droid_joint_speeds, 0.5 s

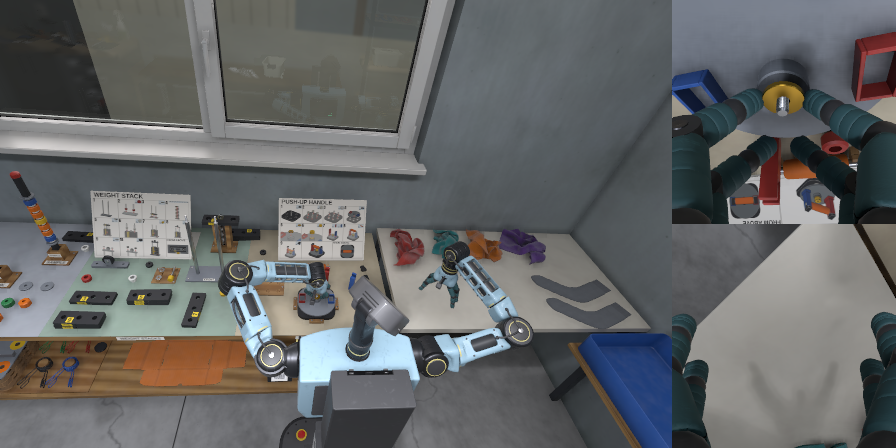R joints -21 99 43 113 -73 106 161, 378 -382 207, -1 0 -100, 65 76 -1, 112, tips 19 -66 131, 19 66 131, -19 66 131, -19 -66 131. L joints 112 34 -116 113 -100 60 157, 494 76 65, 36 -10 -93, 26 97 -1, 24, tips 19 19 132, 19 -21 132, -19 -13 130, -19 13 130. Torso joints 538. Base. Camera -457 186 1236, 76 -12 -64, -7 -99 10

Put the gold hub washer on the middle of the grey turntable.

[0.00, 0.00, 0.00, 0.00, 0.00, 0.00, 0.00, 0.00, 0.000, 0.000, 0.000, 0.000, 0.000, 0.000, 0.000, 0.000, 0.000, 0.000, 0.000, 0.000, 0.00, 0.00, 0.01, 0.00, 0.01, 0.01, 0.00, 0.45, 0.000, 0.040, -0.001, 0.000, -0.043, -0.001, 0.000, -0.047, 0.003, 0.000, 0.047, 0.003, 0.000, 0.000, 0.000, 0.000]
